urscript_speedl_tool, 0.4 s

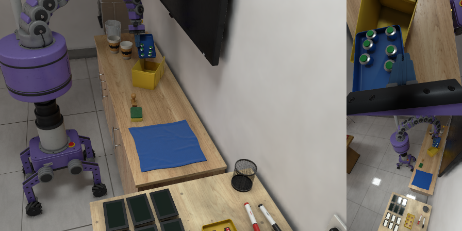R -182 920 1890, 6 95 -31, -97 -1 -23, 2. Base. Camera 966, 3 62 79, 100 -5 0

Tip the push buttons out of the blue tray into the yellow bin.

speedl(in_tool([0.051, -0.007, 0.079, 0.00, -0.70, 0.00]), a=5)
rq_move(255)
set_base([0.000, 0.000, 0.000])
